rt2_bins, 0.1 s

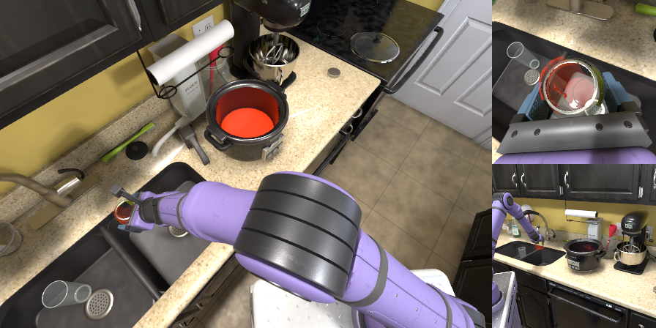R 543 633 1034, 17 77 -61, 98 -20 1, 81. Camera 321 307 1708, 48 -2 -88, -5 -100 0

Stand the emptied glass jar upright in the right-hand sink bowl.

0 131 131 115 128 128 127 61
